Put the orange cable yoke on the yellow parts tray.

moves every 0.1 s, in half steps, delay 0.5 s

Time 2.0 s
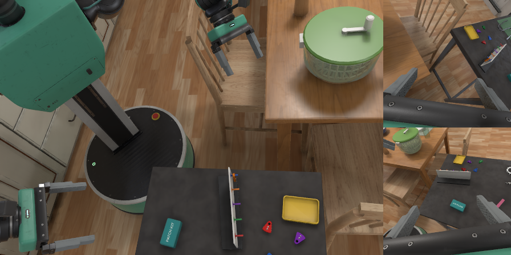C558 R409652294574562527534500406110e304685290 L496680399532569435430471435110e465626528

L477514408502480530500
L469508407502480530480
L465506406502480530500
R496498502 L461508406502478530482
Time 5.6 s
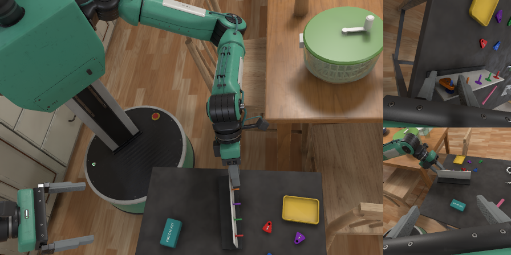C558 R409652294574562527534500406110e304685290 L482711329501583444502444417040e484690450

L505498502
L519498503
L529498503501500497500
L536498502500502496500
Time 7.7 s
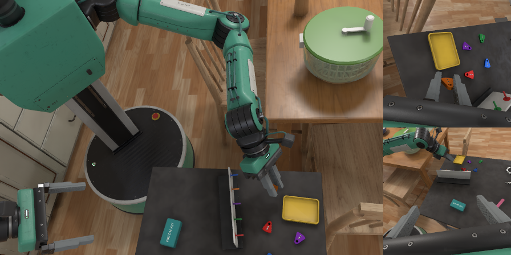C558 R409652294574562527534500406110e304685290 L509709317530578445441470425022e486681440

L525504483500512480500
L515502489499506487500
L506500498500502496500
hold
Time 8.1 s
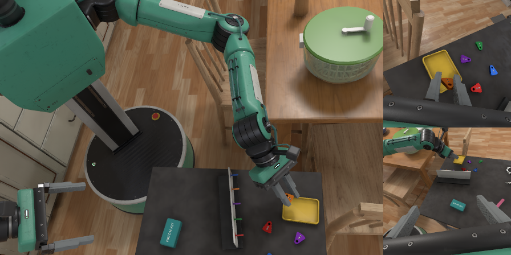C558 R409652294574562527533500406110e304685290 L518710311538572442425488435022e486679435

hold
L498500501
L502510499
L504522500500502500500
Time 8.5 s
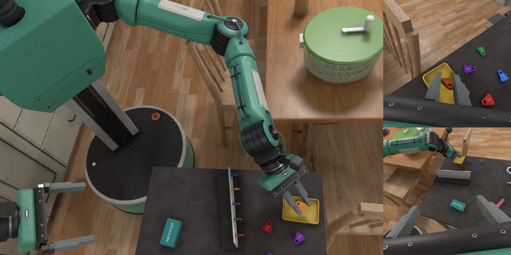C558 R409652294574562527534500406110e304685290 L524711306543567439418500442022e485679432

L504526500
L503520501
L500508500
L498502501
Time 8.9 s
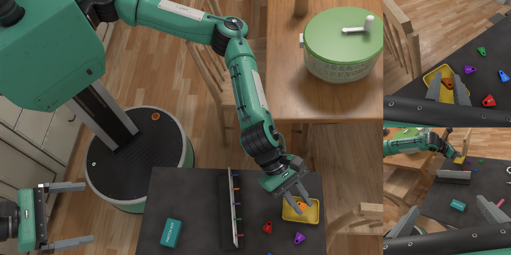C558 R409652294574562527534500406110e304685290 L524711306543567439418500442022e485679432

hold
hold
L499496503500500500510
L499496503500500500509
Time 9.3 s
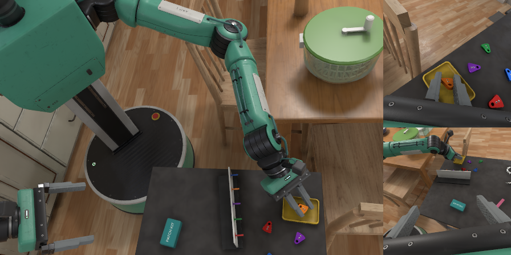C558 R409652294574562527534500406110e304685290 L525716306542567439418500443022e484680431

hold
hold
L496494502
L495480504
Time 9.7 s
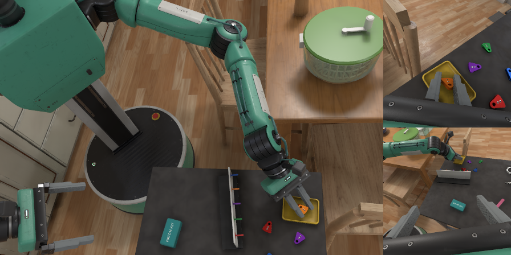C558 R409652294574562527534500406110e304685290 L525717306542567439418500443022e484681431

L493462509500500500512
L490448517
L484442524500500500529
L478440531
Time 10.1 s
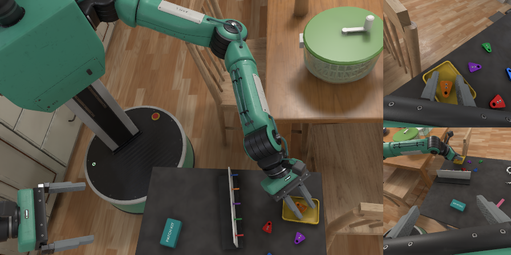C558 R409652294574562527534500406110e304685290 L525717306542567439418500443031e484681431

L477442533500500500509
L479450528
L484464520
L491482510
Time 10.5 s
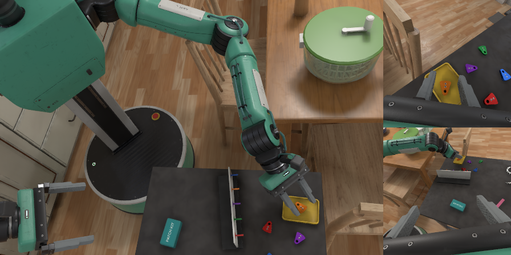C558 R409652294574562527534500406110e304685290 L524710308542567439418500443043e486678434

L497492503
hold
hold
hold
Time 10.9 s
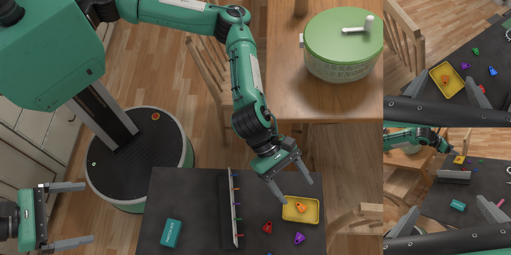C558 R409652294574562527534500406110e304685290 L519699314542567439418500443070e489674440

hold
hold
hold
hold
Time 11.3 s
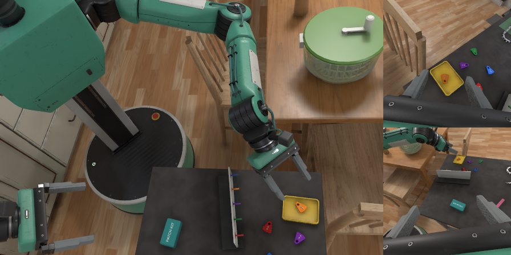C558 R409652294574562527534500406110e304685290 L519697315542567439418500443070e489673441

hold
hold
hold
hold
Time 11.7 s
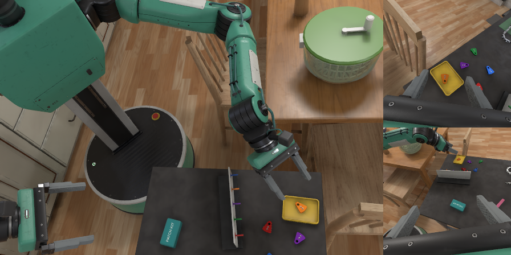C558 R409652294574562527534500406110e304685290 L519697315542567439418500443070e489673441

hold
hold
hold
hold
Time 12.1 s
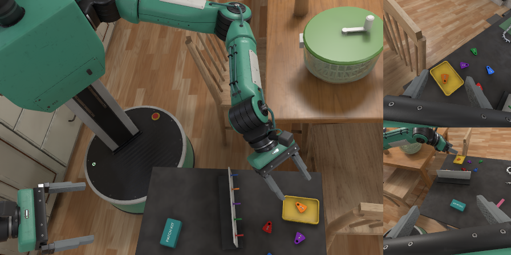C558 R409652294574562527534500406110e304685290 L519697315542567439418500443070e489673441

done
